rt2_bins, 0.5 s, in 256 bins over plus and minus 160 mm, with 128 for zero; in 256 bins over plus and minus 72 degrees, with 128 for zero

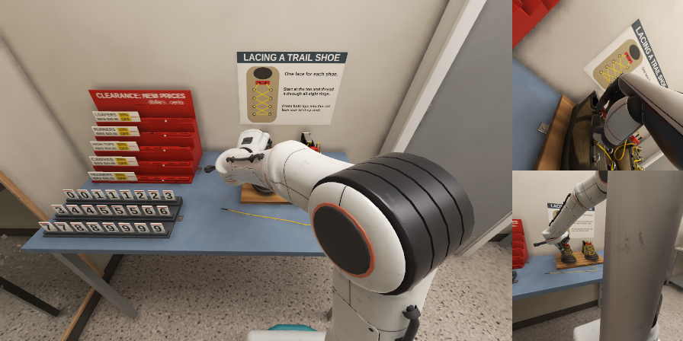R 718 168 112, 54 -28 -79, 82 -4 57, 4, tips 24 48 154, 25 85 157, 9 62 106, -14 57 94, -30 56 84. Base. Camera 27 159 587, 78 1 -63, 2 -100 0

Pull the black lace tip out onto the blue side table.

0 130 128 129 128 128 128 255 128 131 128 129 124 127 128 128 128 128 128 128 128 128 128 128 128 128
